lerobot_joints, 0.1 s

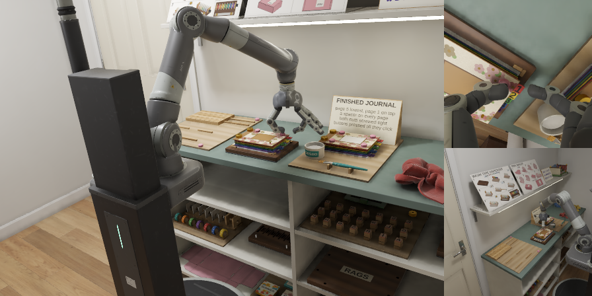R joints -11 29 -40 101 3 68 5, 565 -184 887, 0 1 -100, 48 -88 -1, 29, tips 0 -27 155, 30 124 157, 0 26 160, -30 122 159. Torso joints 633. Base. Camera -722 -909 1435, 71 60 -37, 61 -79 -11
{"j1.pos": -10.7, "j2.pos": 29.3, "j3.pos": -39.7, "j4.pos": 100.6, "j5.pos": 3.2, "j6.pos": 68.4, "j7.pos": 5.1, "grip.pos": 19, "thumb_x.pos": 0.0, "thumb_y.pos": -26.9, "thumb_z.pos": 154.8, "index_x.pos": 30.3, "index_y.pos": 124.1, "index_z.pos": 156.9, "middle_x.pos": 0.0, "middle_y.pos": 25.7, "middle_z.pos": 160.1, "ring_x.pos": -30.3, "ring_y.pos": 122.0, "ring_z.pos": 159.5, "t1.pos": 632.6, "forward.pos": 0.0, "left.pos": 0.0, "turn_left.pos": 0.0}

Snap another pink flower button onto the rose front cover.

{"j1.pos": -10.8, "j2.pos": 29.9, "j3.pos": -39.7, "j4.pos": 101.1, "j5.pos": 3.8, "j6.pos": 66.8, "j7.pos": 5.7, "grip.pos": 20, "thumb_x.pos": 0.0, "thumb_y.pos": -28.8, "thumb_z.pos": 160.7, "index_x.pos": 30.3, "index_y.pos": 124.0, "index_z.pos": 157.5, "middle_x.pos": 0.0, "middle_y.pos": 25.4, "middle_z.pos": 160.0, "ring_x.pos": -30.3, "ring_y.pos": 126.0, "ring_z.pos": 155.5, "t1.pos": 631.6, "forward.pos": 0.1, "left.pos": 0.0, "turn_left.pos": 0.0}
